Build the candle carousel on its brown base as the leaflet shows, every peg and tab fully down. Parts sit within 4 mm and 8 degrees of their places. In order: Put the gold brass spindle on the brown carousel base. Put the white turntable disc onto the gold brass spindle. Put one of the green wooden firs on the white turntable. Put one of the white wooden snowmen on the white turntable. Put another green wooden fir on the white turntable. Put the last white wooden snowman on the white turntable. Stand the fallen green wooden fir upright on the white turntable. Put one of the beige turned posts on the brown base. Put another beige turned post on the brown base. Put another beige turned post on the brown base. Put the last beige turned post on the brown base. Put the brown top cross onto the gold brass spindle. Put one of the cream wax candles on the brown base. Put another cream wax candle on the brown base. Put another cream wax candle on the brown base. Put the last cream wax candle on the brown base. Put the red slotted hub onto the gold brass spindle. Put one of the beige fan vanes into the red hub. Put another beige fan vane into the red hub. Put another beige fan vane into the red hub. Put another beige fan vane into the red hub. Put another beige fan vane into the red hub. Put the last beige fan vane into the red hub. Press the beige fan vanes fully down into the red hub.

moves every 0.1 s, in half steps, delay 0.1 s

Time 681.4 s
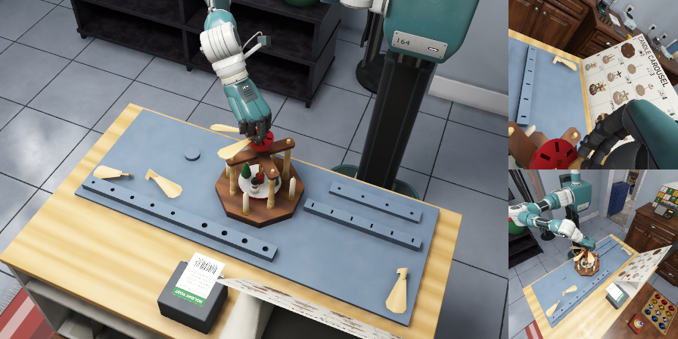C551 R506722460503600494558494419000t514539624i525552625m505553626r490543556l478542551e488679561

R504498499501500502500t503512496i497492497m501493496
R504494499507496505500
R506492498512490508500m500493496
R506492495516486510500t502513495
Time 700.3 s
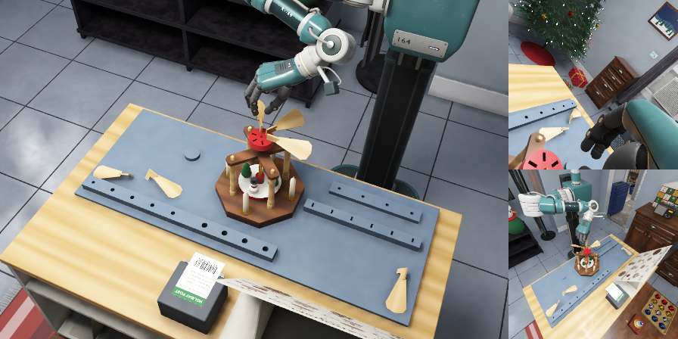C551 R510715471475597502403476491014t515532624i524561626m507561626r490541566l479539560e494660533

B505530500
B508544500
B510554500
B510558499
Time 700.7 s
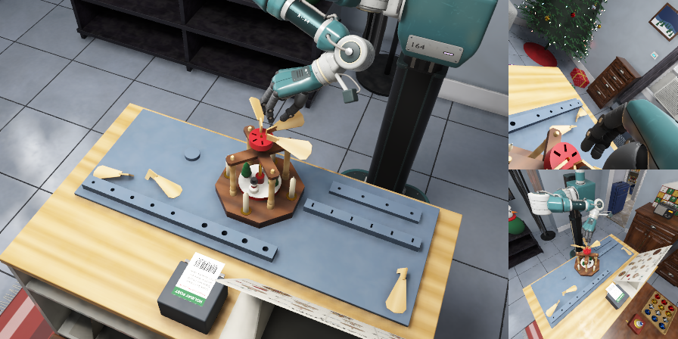C551 R521714464475597502403476491014t515532624i524561626m507561626r490541566l479539560e503660526

B510555499
B508547499
B506534500
B503519500
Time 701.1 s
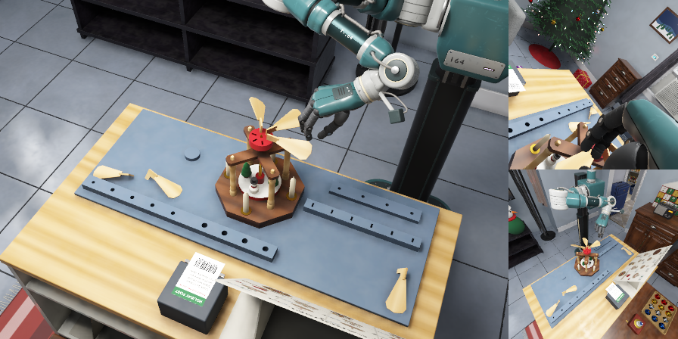C551 R540715451475597503403475491014t515532624i524561626m507561626r490541566l479539560e522660514

hold
hold
hold
hold
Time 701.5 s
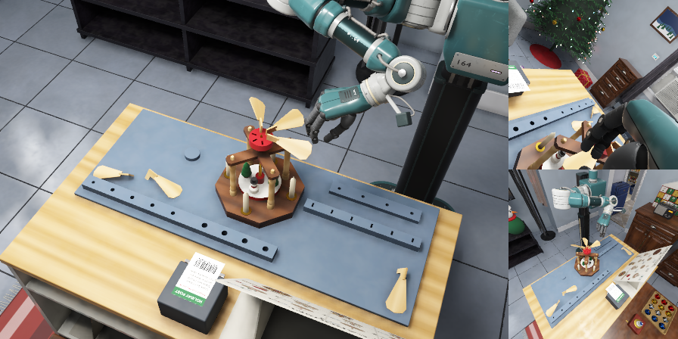C551 R541715450475597502403476491014t515532624i524561626m507561626r490541566l479539560e526660512

hold
hold
hold
hold
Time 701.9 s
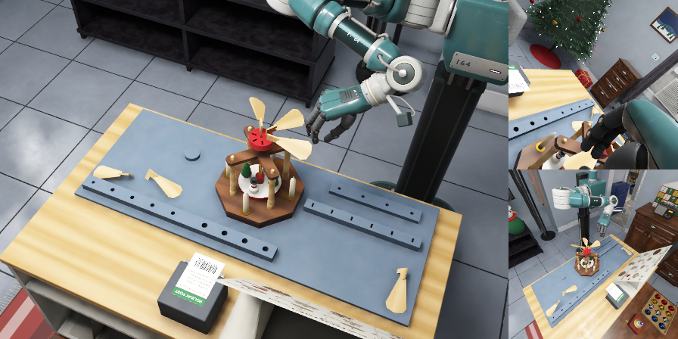C551 R542715450475597502403475491014t515532624i524561626m507561626r490541566l479539560e526660512

R511510488503482495500t500499500i500501500m499501500e501488510
R523522472506464489500e501490510
R532532461508448485500e496502514
R536540456510440484500e490516519
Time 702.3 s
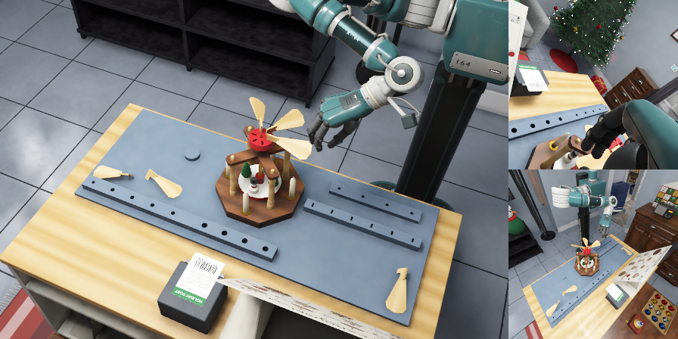C551 R545718446480598501405481474015t515532624i524562626m506562626r490541566l479539560e526658512

R536544453510434481500e487530522
R537544451511434479500e486538518
R537542449511434479500e488532513
R540544449510434481500e493526504
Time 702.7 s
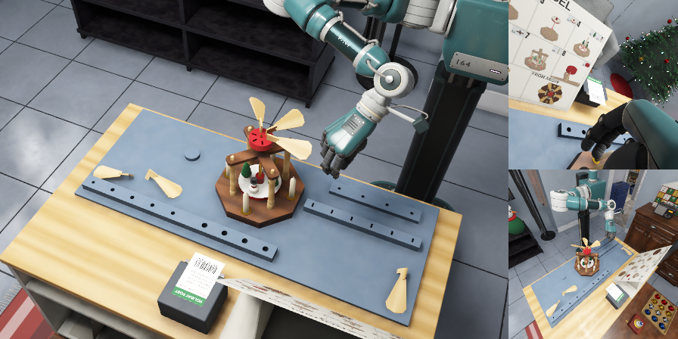C551 R553727436493600503426497433016t515532624i524562626m506562626r490541566l479539560e524663515

R540544449510434481500e496524495
R539546450513434481500e500524482
R540546449515432484500e504520468
R543544446515432487500e510514451
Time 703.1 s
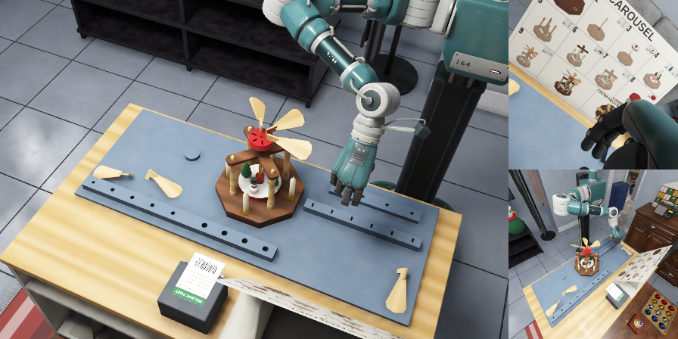C551 R561736425504599511465511407016t515532624i524562626m506562626r490541566l479539560e524668512

R545544445518434490500
R546546446519434494500
R548546445520434496500
R549544447521434500500
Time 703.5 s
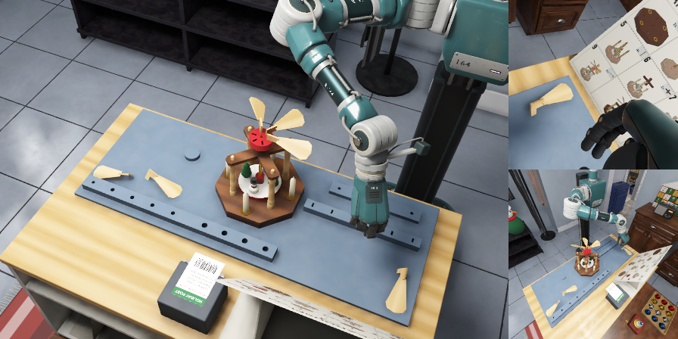C551 R570746414501597525513524404016t515532624i524562626m506562626r490541566l479539560e528671498

R547544448522434504500
R549544449521434506500
R549542449522434507500
R549542449522434507500e597542402
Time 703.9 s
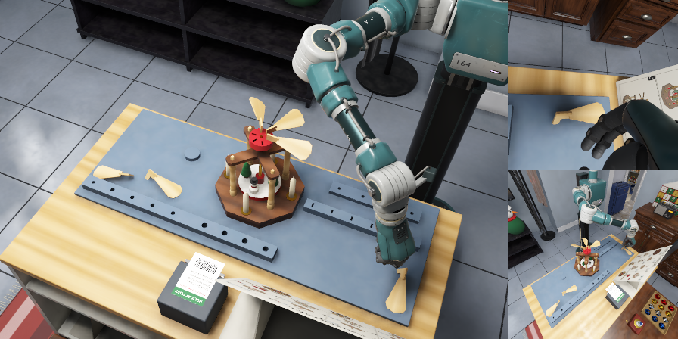C551 R578755403484592536554539425016t515532624i524562626m506562626r490541566l479539560e539679478

R550542451522436507500e612544407
R549542452522438507500e629548416
R541536459518444505500
R533528468515454505500
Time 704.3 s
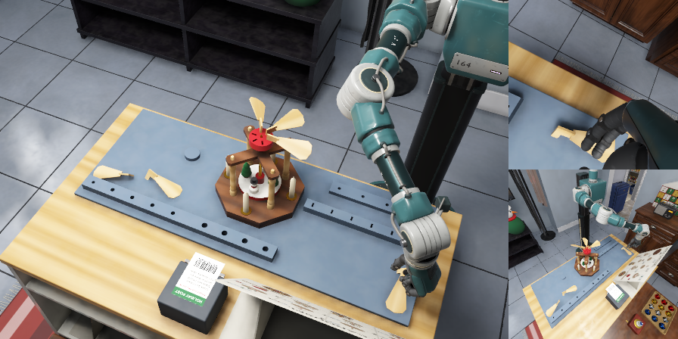C551 R587764392463585538578551463016t515531624i524562626m506562626r490541566l479539560e562688458

R518514484508474503500
R509504498501490502500
R497498503498498501500
hold
